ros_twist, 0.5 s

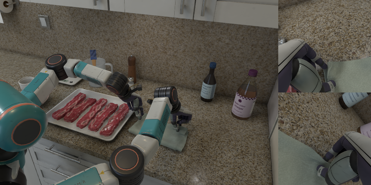R 729 54 26, 0 -24 -97, 89 45 -11, 0, tips 17 42 120, 16 59 121, 7 34 77, -8 29 71, -18 31 62. L 608 199 32, 17 -42 -89, -59 -77 25, 13, tips 15 -25 122, 15 -70 123, 6 -36 86, -8 -31 76, -18 -32 69. Camera 281 -597 698, 31 79 -53, 93 -37 0

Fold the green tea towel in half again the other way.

right_twist: {linear: {x: 0.031, y: 0.011, z: 0.001}, angular: {x: 0.07, y: -0.15, z: -0.04}}
right_gripper: {position: 0.010}
right_thumb: {thumb_x: -0.002, thumb_y: -0.005, thumb_z: -0.001}
right_index: {index_x: -0.002, index_y: 0.004, index_z: 0.000}
right_middle: {middle_x: -0.002, middle_y: 0.002, middle_z: 0.006}
right_ring: {ring_x: 0.001, ring_y: 0.001, ring_z: 0.003}
right_little: {little_x: 0.000, little_y: 0.001, little_z: 0.008}
left_twist: {linear: {x: 0.026, y: 0.022, z: -0.001}, angular: {x: 0.18, y: -0.13, z: -0.04}}
left_gripper: {position: 0.009}
left_thumb: {thumb_x: -0.001, thumb_y: -0.003, thumb_z: 0.001}
left_index: {index_x: 0.000, index_y: 0.003, index_z: 0.000}
left_middle: {middle_x: 0.000, middle_y: 0.000, middle_z: 0.000}
left_ring: {ring_x: 0.000, ring_y: 0.000, ring_z: 0.000}
left_little: {little_x: 0.000, little_y: 0.000, little_z: 0.000}
